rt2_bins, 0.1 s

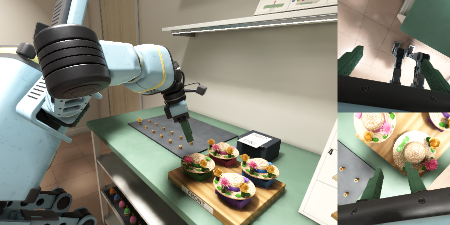R 326 -542 138, 20 -28 -94, -81 -59 0, 42. L 366 215 205, 0 0 -100, 0 -100 0, 110. Base. Camera -188 -855 407, 75 58 -31, 61 -79 0

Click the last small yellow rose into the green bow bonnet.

0 133 138 128 129 128 143 158 128 128 128 128 128 128 0 128 128 128
